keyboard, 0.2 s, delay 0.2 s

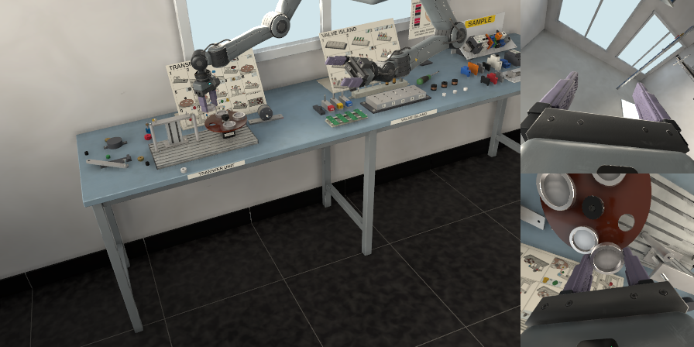R -298 901 1938, 4 100 2, -60 4 -80, 52. L 197 630 1541, -82 -28 -50, 37 40 -84, 94. Base. Camera 1871, -5 55 84, 100 9 0

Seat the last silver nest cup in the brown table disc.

R> d4 f9 s19 k1 q7 x10
